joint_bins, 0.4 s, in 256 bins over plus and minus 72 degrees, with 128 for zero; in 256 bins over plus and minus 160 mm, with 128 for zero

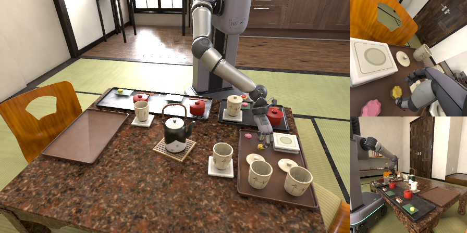R joints 61 25 84 66 30 48 -101, 592 -78 371, 0 0 -100, 99 -12 0, 39, tips 12 13 104, 20 65 105, 5 65 105, -8 34 55. Torso joints 446. Base. Camera 1159 -591 996, -79 20 -58, 26 97 -3

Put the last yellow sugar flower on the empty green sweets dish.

127 126 127 124 127 126 129 131 128 128 128 127 130 128 128 129 128 128 128 128 128 128 128 128
